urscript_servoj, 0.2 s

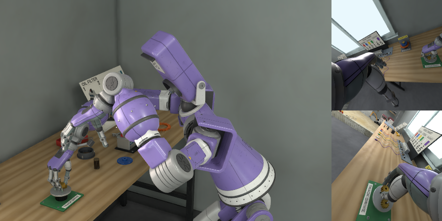R joints 123 20 -100 82 79 -46 23, 605 46 87, 0 0 -100, 71 71 0, 17, tips 15 30 124, 24 62 125, 6 62 125, -10 42 56. L joints 135 67 -55 108 86 -105 38, 463 308 380, 0 0 -100, -100 0 0, 96, tips 15 12 123, 21 -106 124, 4 -106 125, -13 -107 122. Torso joints 361. Base. Camera 297 1460 933, -6 -93 -36, -100 6 1
servoj([2.1509, 0.3561, -1.7527, 1.4381, 1.3847, -0.7963, 0.4005]) # right
rq_move(210) # right
set_thumb([0.015, 0.030, 0.124]) # right
set_index([0.024, 0.062, 0.125]) # right
set_middle([0.006, 0.062, 0.125]) # right
set_ring([-0.010, 0.042, 0.056]) # right
servoj([2.3553, 1.1750, -0.9606, 1.8909, 1.4944, -1.8342, 0.6598]) # left
rq_move(0) # left
set_thumb([0.015, 0.012, 0.123]) # left
set_index([0.021, -0.106, 0.124]) # left
set_middle([0.004, -0.106, 0.125]) # left
set_ring([-0.013, -0.107, 0.122]) # left
set_torso([0.361])
set_base([0.000, 0.000, 0.0000])

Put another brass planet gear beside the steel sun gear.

servoj([2.1323, 0.3553, -1.7556, 1.4315, 1.3756, -0.7814, 0.3892]) # right
rq_move(249) # right
set_thumb([0.016, 0.046, 0.119]) # right
set_index([0.022, 0.052, 0.123]) # right
set_middle([0.006, 0.053, 0.122]) # right
set_base([0.000, 0.000, 0.0003])
